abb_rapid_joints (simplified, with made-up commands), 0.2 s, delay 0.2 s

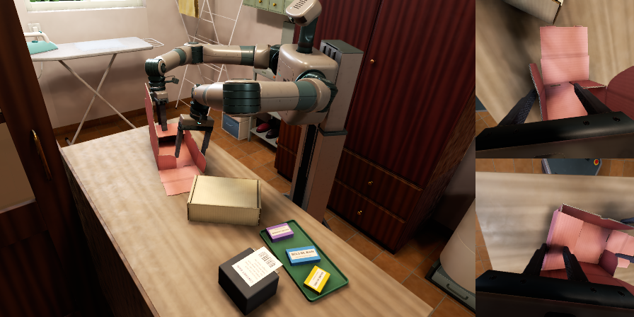R joints 88 22 -86 84 95 -86 47, 660 -44 85, -4 17 -98, -25 95 17, 43. L joints 107 35 -115 121 81 -72 10, 557 162 60, 21 5 -98, 95 21 21, 99. Torso joints 660. Base. Camera 634 1255 767, -21 -81 -55, -98 21 6
T_ROB_R: MoveAbsJ [88.2,21.9,-85.9,83.8,94.6,-85.8,47.0], v10, fine, tool0;
T_ROB_R: g_MoveTo 43.3;
T_ROB_L: MoveAbsJ [106.9,34.7,-115.3,121.4,81.0,-71.6,9.7], v10, fine, tool0;
T_ROB_L: g_MoveTo 99.4;
Set_torso [659.9];
Set_base [0.0,0.0,0.0];

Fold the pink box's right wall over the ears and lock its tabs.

T_ROB_R: MoveAbsJ [88.1,21.8,-85.9,83.8,94.5,-85.8,46.7], v10, fine, tool0;
T_ROB_R: g_MoveTo 43.0;
T_ROB_L: MoveAbsJ [106.4,35.0,-115.4,120.9,81.3,-71.1,8.9], v10, fine, tool0;
T_ROB_L: g_MoveTo 91.4;
Set_base [0.1,0.1,0.0];
